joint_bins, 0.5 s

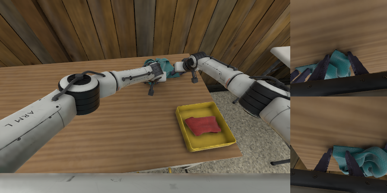R joints 63 16 -73 35 62 -41 15, 739 -206 779, 54 12 -83, -13 99 5, 46. L joints 68 -12 -102 34 51 -51 66, 665 -38 777, 55 0 -84, -1 100 0, 62. Torso joints 393. Base. Head 0 55. Camera 141 0 1352, 58 0 -81, 0 -100 0

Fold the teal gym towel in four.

127 126 131 125 132 129 125 69 128 125 129 123 129 128 125 89 128 128 128 128 128 128
